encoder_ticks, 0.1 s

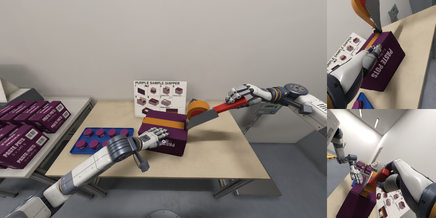R joints 52 71 -48 86 164 -78 -77, 484 -292 386, -3 76 -64, 13 64 76, 16, tips 16 36 124, 21 66 125, 4 67 124, -12 63 121, -28 65 110. L joints 19 35 -44 135 27 -72 20, 406 46 161, 13 -12 -98, -72 67 -18, 30, tips 56 -104 74, 27 -143 98, 4 -154 101, -17 -144 98, -40 -122 85. Torso joints 751. Base. Head 0 43. Camera 131 0 688, 73 0 -68, 0 -100 0
2640,2859,1507,3022,3909,1162,1169,16,16,36,124,21,66,125,4,67,124,-12,63,121,-28,65,110,2265,2446,1548,3580,2356,1230,2277,30,56,-104,74,27,-143,98,4,-154,101,-17,-144,98,-40,-122,85,751,0,0,2048,2048,2536

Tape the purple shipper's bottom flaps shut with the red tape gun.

2462,2787,1718,2987,3916,1123,1160,1,18,64,111,20,43,116,4,58,120,-12,64,121,-28,65,110,2283,2436,1536,3557,2380,1191,2275,15,56,-103,74,27,-140,101,6,-137,117,-18,-141,101,-40,-123,85,750,0,0,2048,2049,2536
